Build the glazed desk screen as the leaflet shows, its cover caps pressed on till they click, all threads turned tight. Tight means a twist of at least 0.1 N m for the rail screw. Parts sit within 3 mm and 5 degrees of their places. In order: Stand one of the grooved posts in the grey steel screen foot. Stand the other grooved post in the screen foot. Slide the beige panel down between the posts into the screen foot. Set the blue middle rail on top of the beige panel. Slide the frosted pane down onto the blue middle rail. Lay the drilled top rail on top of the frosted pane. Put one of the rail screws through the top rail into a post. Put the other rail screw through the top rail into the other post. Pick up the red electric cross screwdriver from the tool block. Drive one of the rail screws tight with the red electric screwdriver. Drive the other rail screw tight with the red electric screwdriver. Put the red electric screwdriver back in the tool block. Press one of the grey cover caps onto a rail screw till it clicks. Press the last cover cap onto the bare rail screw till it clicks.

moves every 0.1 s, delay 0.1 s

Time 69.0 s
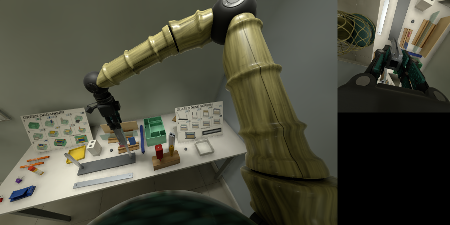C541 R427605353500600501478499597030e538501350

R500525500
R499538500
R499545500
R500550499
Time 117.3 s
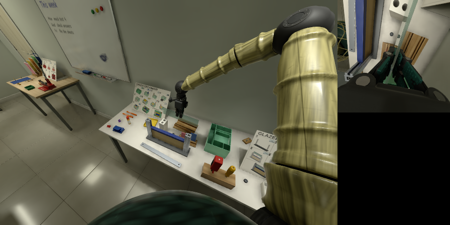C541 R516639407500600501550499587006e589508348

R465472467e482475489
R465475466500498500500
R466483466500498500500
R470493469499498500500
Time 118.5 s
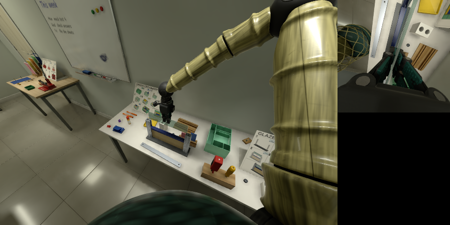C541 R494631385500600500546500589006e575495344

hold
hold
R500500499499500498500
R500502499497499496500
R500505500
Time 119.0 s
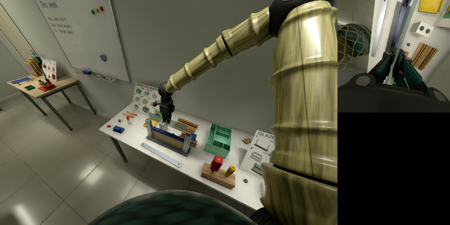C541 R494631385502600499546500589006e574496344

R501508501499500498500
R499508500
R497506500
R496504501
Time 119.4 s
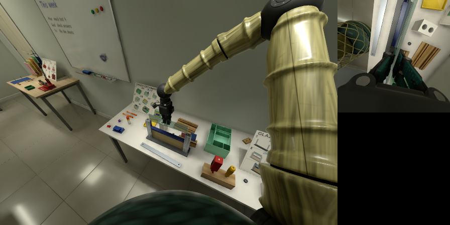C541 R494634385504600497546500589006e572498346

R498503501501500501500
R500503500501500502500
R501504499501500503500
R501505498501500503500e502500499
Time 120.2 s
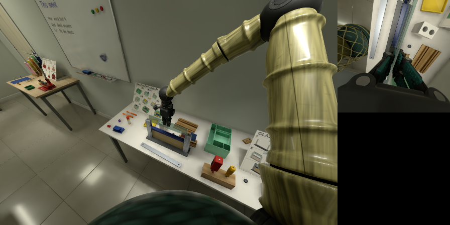C541 R494638385500600500546500589006e572498347

hold
R499511500
R499523500
R500529500
R500527500
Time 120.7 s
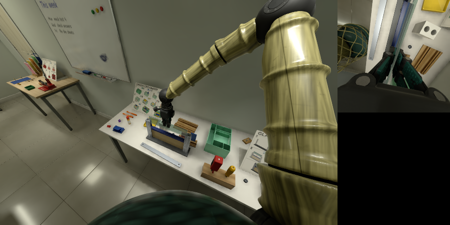C541 R494643386500600500546500589006e570501349

R500520499
R500512499
hold
R500501500
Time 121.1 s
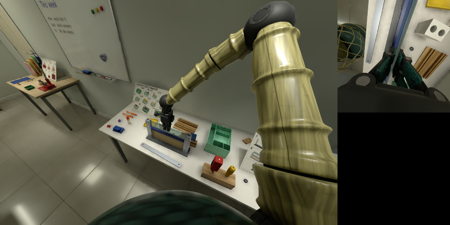C541 R494652385500600500546500589006e567506352

hold
hold
R499501499500500500518
hold
hold
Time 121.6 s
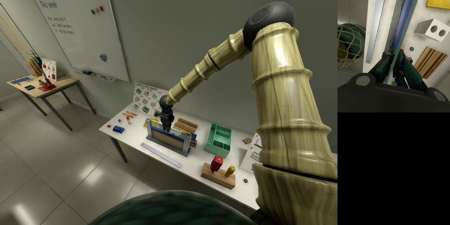C541 R494653385500600500546500589016e567506353

hold
hold
hold
R500488500
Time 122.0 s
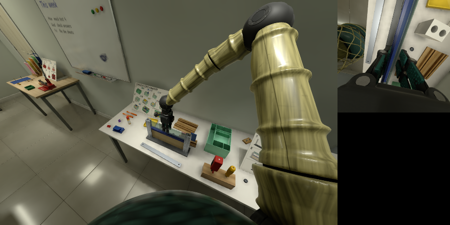C541 R494653385500600500546500589024e567506353

R500474500e509486490
R498464496e510479485
R494462490500501500534e507477483
R487472479500502500500
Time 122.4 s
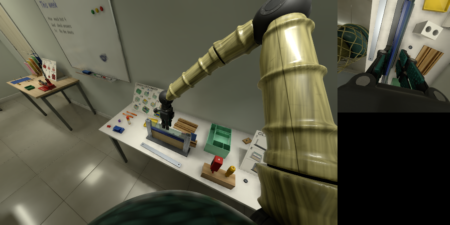C541 R493642384500600500546500589024e570501349

R481487470500502500500
R477506465500502500500
R478521465500503500500
R483534471
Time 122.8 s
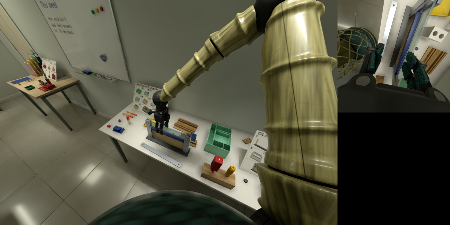C541 R485639372500600501549500587058e564493344

R487542478500502500500e454510509
R491547485e453516511
R493548489e455521512
R495546493
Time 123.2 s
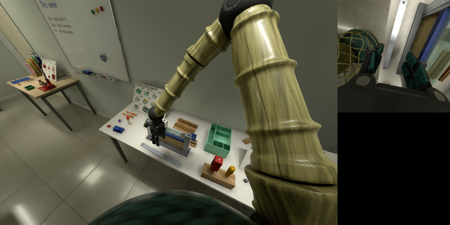C541 R481655364500600501551499586058e545497348

R497541497
R499531499
R500521499
R500510499
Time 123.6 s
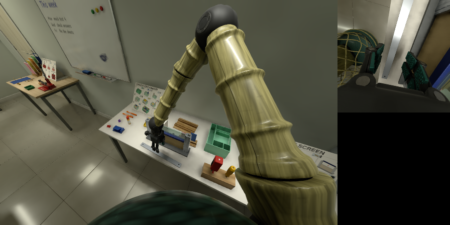C541 R479673362500600501551499586058e531507353

hold
hold
hold
R500500500
hold
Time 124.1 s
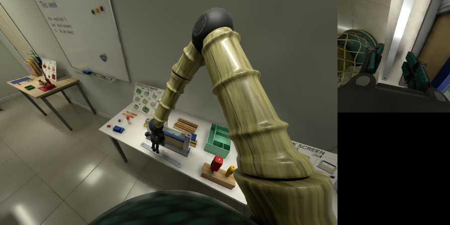C541 R479675362500600501551499586058e529509353

R500500500
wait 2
R500511500500500500485
R500522500e481514504
R500531500e472520504
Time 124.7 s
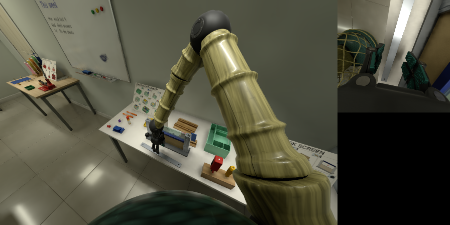C541 R479678362500600501551499586050e527510354

R500534499e470523504
R500533499
R500527500
R500521500
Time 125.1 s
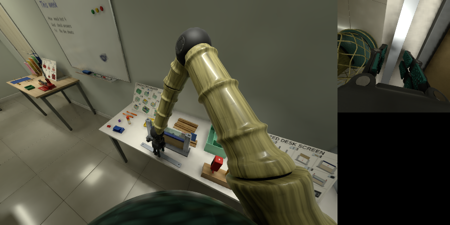C541 R480692362500600501551499586043e517519356

R500515500
hold
R500502500
hold
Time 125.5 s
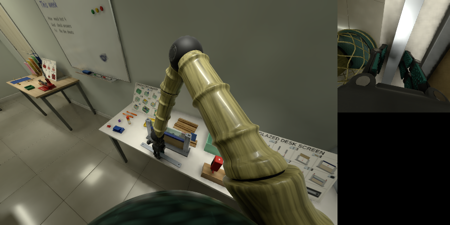C541 R480697362500600501551499586043e512525357

hold
hold
R500499499500500500460
R500499499500500500460
R500500500500500500460
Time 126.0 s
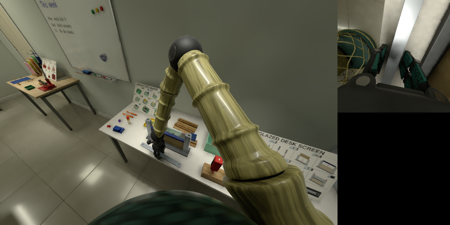C541 R480697362500600501551499586040e511525357

R500500500500500500469
hold
hold
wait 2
R500488500
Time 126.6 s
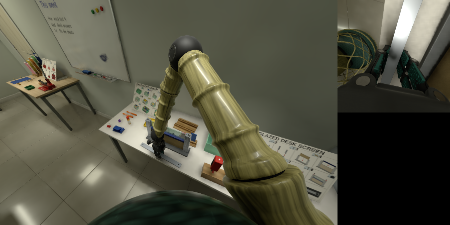C541 R480697362500600501551499586030e511524357

R500474500
R500459500e531471495
R500450500e539466493
R500444500e546463491
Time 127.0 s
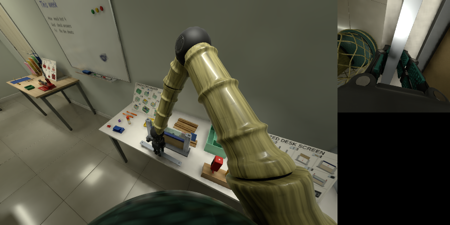C541 R480687362500600502551499586030e518517355

R501442502
R502443505
R504444508
R508445512e550476486
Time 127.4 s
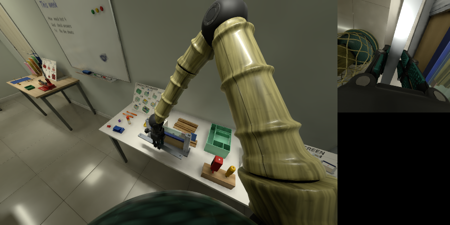C541 R480664363500600502551499586030e537502350

R511447518500499500500e549480486
R516453527500498500500e550489489
R520462534500497500500
R523474538499497500500
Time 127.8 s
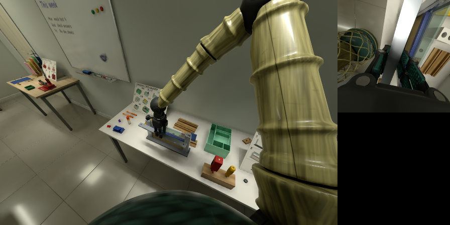C541 R485641370500600501550499587030e559493345

R522486537500498500500
R515501526
R507511513501499500500
R502510504
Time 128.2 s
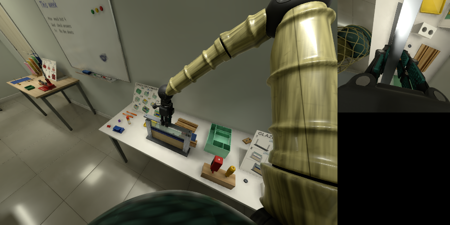C541 R493635384499600500547500588030e573496345

hold
hold
R499499500
hold
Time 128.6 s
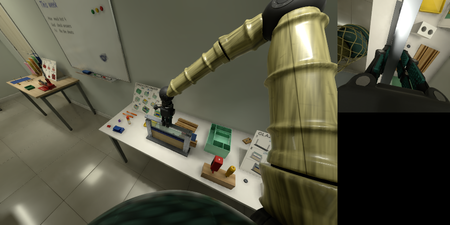C541 R494637385499600501546499589030e573498346

hold
hold
R500499499
hold
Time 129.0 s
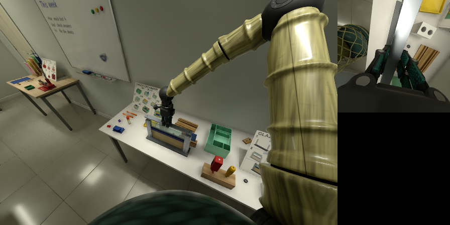C541 R494638386499600501546499589030e573498346

hold
R500506500499500500500
R500513500
R500514500
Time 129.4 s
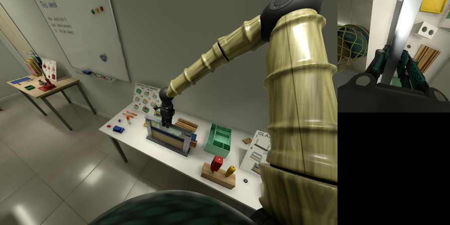C541 R494639386499600500546500589030e573499347

R500510500
R500504499
hold
hold
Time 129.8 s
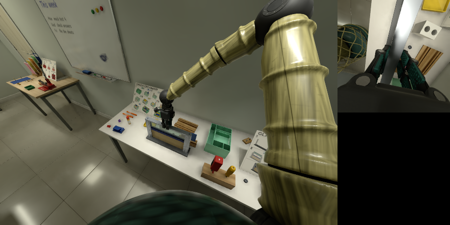C541 R494643386499600500546500589030e572501349

R499500500
R499500500500500500513
hold
hold
hold
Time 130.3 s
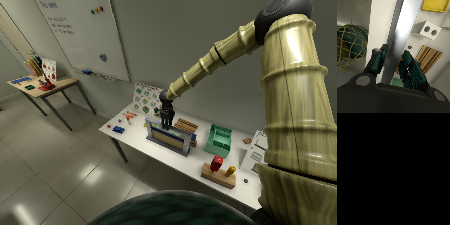C541 R494643386499600500546500589040e571501349

R500499500
R500492500e501495496
R500484500e504491493
R500478499e507490492
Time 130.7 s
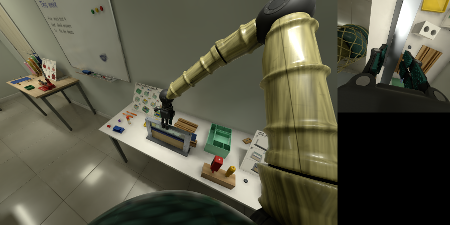C541 R494641386499600500546500589043e572500348

R500478499e508491492
R500483500e506493493
R500489500e504496496
R499495499e502498498
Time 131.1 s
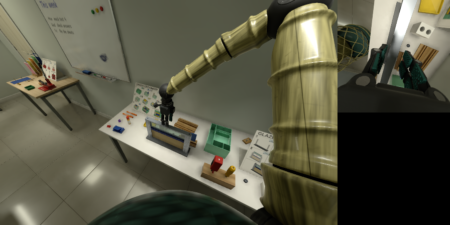C541 R494633386499600500546500589043e574497345

R499498500
hold
hold
R501500499
B500500494
